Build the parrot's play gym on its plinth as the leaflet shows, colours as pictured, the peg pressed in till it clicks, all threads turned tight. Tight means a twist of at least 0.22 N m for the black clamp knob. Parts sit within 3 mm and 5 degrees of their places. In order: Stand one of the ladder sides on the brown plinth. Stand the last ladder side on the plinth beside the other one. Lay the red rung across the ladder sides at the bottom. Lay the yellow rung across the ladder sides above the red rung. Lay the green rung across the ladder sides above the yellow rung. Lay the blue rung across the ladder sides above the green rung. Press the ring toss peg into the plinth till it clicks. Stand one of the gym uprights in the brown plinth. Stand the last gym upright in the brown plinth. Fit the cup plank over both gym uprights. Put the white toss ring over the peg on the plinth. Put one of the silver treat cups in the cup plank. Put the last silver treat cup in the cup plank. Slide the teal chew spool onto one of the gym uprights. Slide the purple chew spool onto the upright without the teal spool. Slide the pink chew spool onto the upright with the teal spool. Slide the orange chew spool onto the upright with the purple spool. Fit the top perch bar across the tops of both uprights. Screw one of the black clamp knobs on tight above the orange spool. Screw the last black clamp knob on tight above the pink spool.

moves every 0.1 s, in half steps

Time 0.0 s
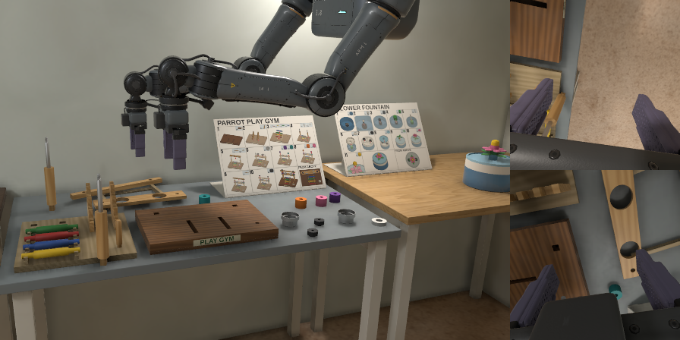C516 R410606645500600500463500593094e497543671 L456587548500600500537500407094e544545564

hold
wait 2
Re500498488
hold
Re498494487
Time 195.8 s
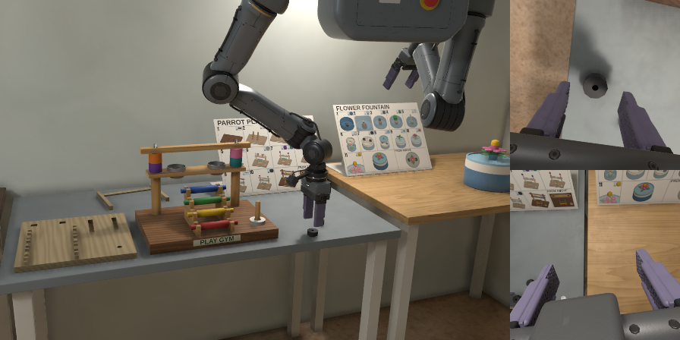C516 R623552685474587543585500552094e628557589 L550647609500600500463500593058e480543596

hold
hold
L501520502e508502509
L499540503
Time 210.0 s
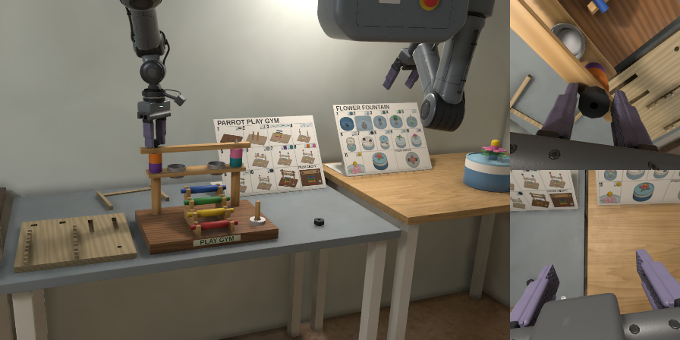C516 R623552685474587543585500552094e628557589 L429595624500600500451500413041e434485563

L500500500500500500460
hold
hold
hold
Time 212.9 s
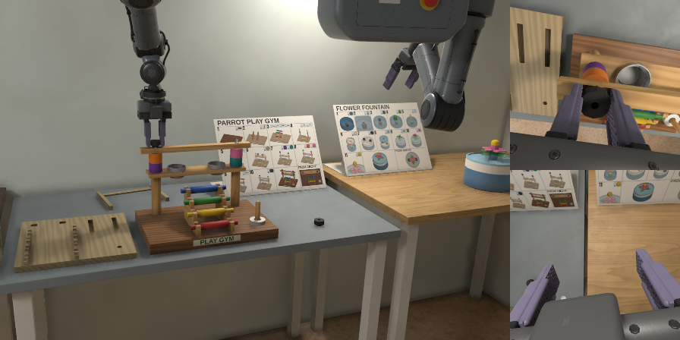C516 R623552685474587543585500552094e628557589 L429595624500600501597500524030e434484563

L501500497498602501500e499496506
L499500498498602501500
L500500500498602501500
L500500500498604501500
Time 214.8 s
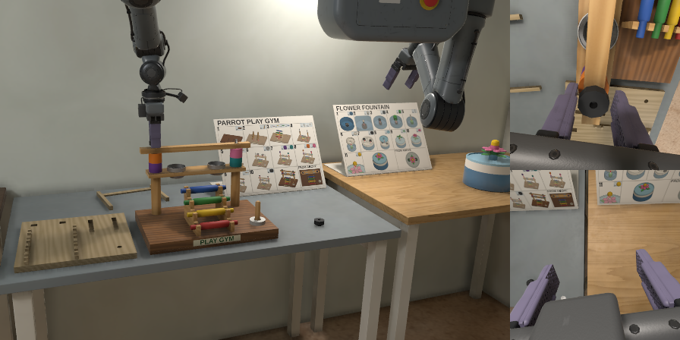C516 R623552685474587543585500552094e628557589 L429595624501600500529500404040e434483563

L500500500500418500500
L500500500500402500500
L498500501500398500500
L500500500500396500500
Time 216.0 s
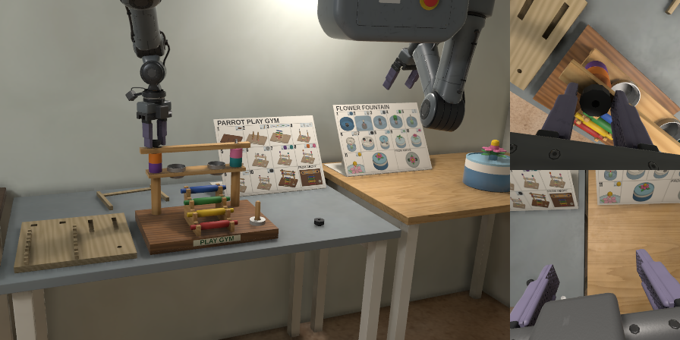C516 R623552685474587543585500552094e628557589 L429595624500600500555500584040e434484563

L500500500500398500500e498492501
L499500498500396500500
L498498501500396500500
L502500499500398500500
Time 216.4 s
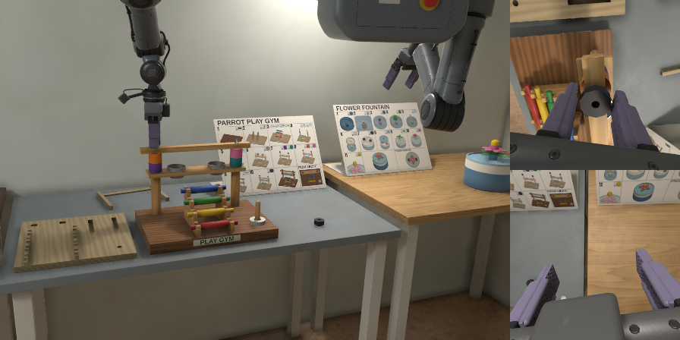C516 R623552685474587543585500552094e628557589 L429595624500600500479500598040e434484563

L502500499500398500500
L500500500500398500500
L500500500500398500500
L500500500500398500500
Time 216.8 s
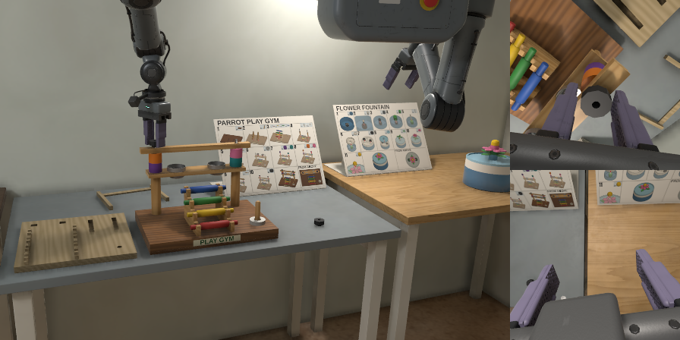C516 R623552685474587543585500552094e628557589 L429595624500600500416500555040e434484563

L500500500500398500500
L500500500500398500500
L500500500500398500500
L500500500500396500500
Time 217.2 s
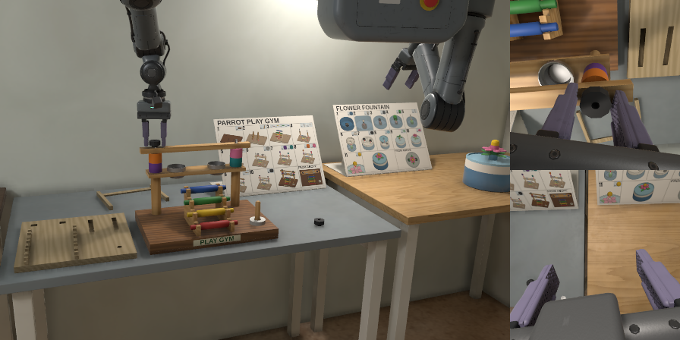C516 R623552685474587543585500552094e628557589 L429595624500600500402500480040e434485563

L500500500500398500500
L500500500500398500500
L500500500500404500500
L500500500500440500500
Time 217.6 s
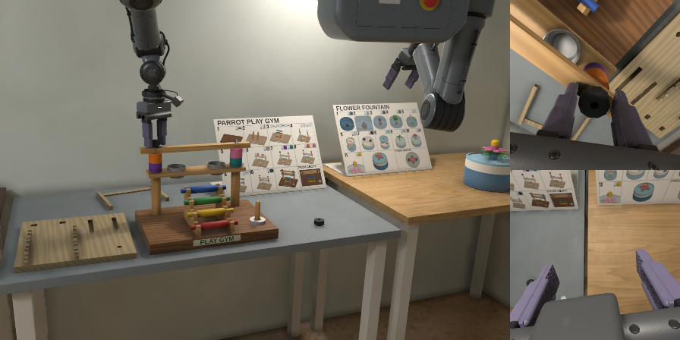C516 R623552685474587543585500552094e628557589 L429595624500600500444500417040e434485563

hold
hold
L500500500500500500460
hold
hold
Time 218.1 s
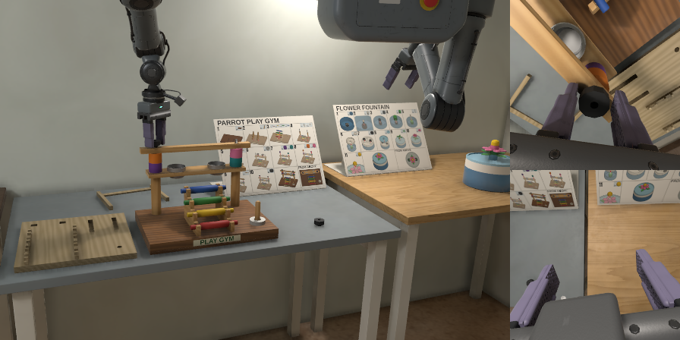C516 R623552685474587543585500552094e628557589 L429595624500600500451500413040e434485563

hold
hold
hold
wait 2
L500500500500544500500
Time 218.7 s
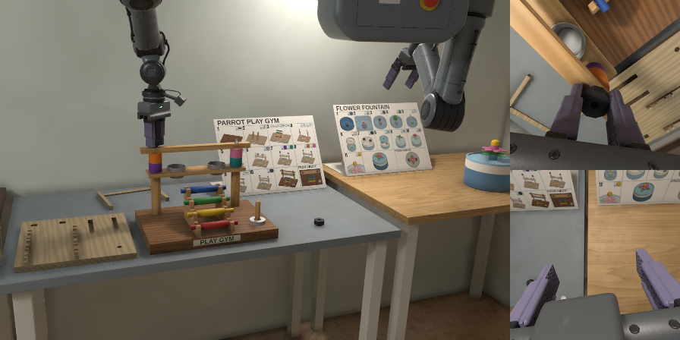C516 R623552685474587543585500552094e628557589 L429595624500600500451500413030e434485563

L500500500500588500500
L500500500500602500500
L500500500500602500500
L502500499500602500500
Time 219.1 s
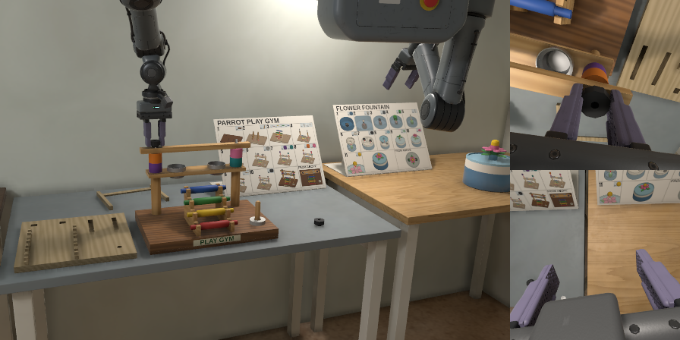C516 R623552685474587543585500552094e628557589 L429595624500600500409500458030e434485563

L502500499499602498500
L500500500499604498500
L502500499499604498500
L502500499499602498500
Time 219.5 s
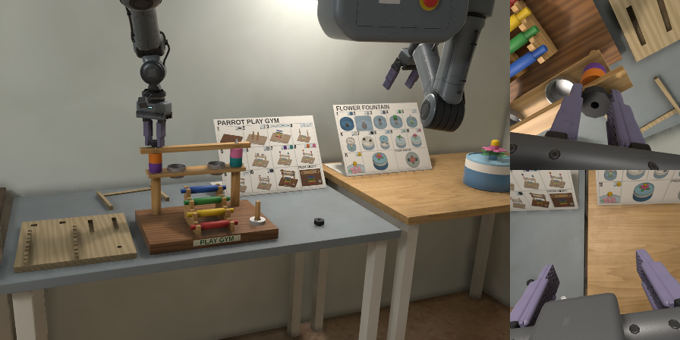C516 R623552685474587543585500552094e628557589 L429595624499600500410500543030e434485563

L502500499499602498500
L502500499499604498500
L502500499499604498500
L502500499497602499500
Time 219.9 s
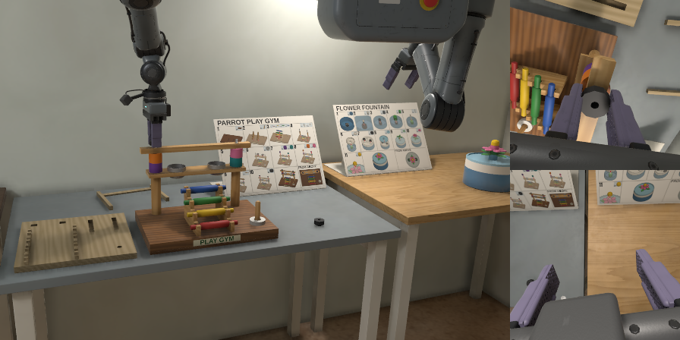C516 R623552685474587543585500552094e628557589 L429595624499600500467499594030e434484563

L502500499497602499500
L502500499497602499500
L501500497499602498500
L501500497497602499500
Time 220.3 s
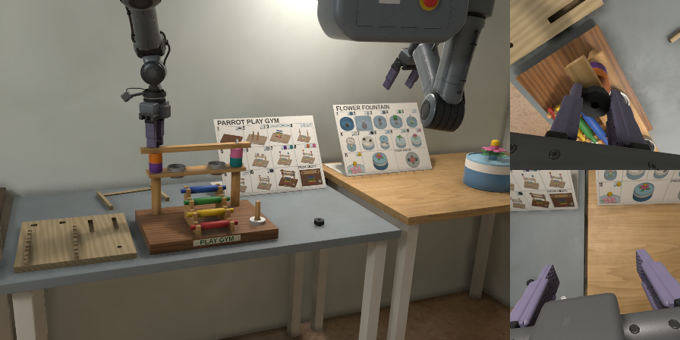C516 R623552685474587543585500552094e628557589 L429595624499600501534500594030e434484562

L502500499497604499500
L500500500497604499500e499494506
L499500498498602501500
L499500498498602501500
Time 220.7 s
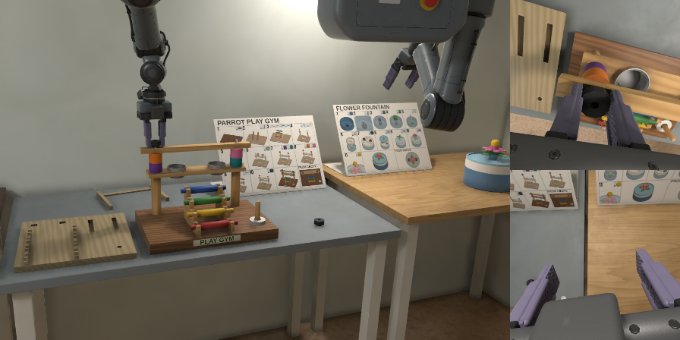C516 R623552685474587543585500552094e628557589 L429595624500600501594500533030e434483563

L499500498498602501500
L499500498498602501500
L500500500498602501500
L500500500498602501500
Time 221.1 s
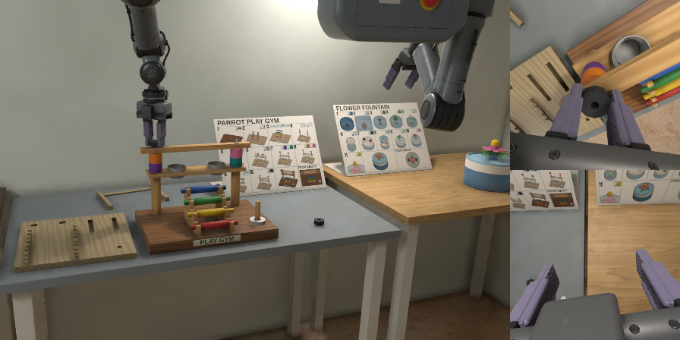C516 R623552685474587543585500552094e628557589 L429595624500600501590500457030e434483563

L499500498500604500500
L499500498500604500500
L500500500500594500500
L500500500500558500500
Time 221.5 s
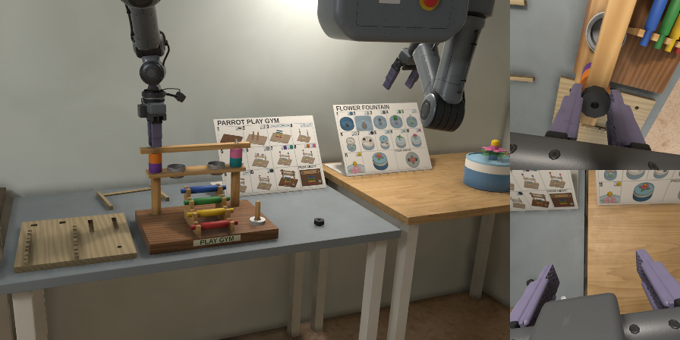C516 R623552685474587543585500552094e628557589 L429595624501600500536500407030e434483563

L500500500500522500500
hold
hold
L500500500500498500510
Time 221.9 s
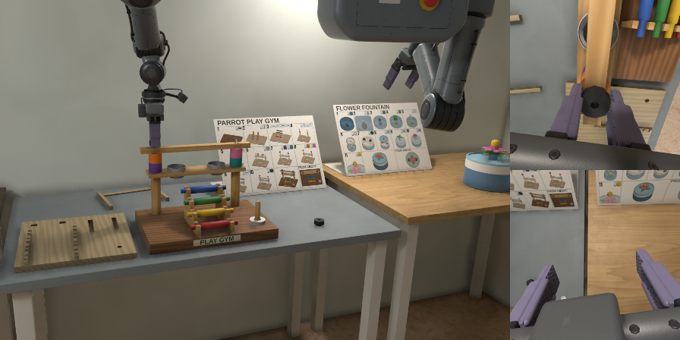C516 R623552685474587543585500552094e628557589 L429595624501600500527500404030e434483563

hold
L500500500500500500500
hold
L500500500500492500500
